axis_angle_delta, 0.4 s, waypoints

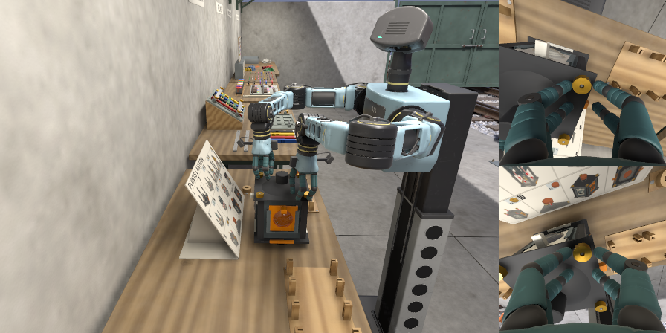R 468 -10 197, -8 2 -100, -27 -96 0, 29, tips 18 -22 131, 19 23 131, -19 22 131, -19 -22 131. L 355 141 198, 7 2 -100, -27 96 0, 28, tips 18 22 131, 19 -22 131, -19 -22 131, -19 22 131. Base. Camera 492 1059 676, 2 -92 -39, -100 -2 0

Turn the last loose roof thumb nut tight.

right position: 0.5 -1.7 0.0; rotation: 0.00 0.00 1.00 63.0; thumb: 0.0 0.0 0.0; index: 0.0 0.0 0.0; middle: 0.0 -0.1 0.0; ring: 0.0 0.0 0.0
left position: -1.4 1.3 0.0; rotation: 0.00 0.00 1.00 63.0; thumb: 0.0 0.0 0.0; index: 0.0 0.0 0.0; middle: 0.0 0.0 0.0; ring: 0.0 0.0 0.0
base: 0.0 0.0 0.0
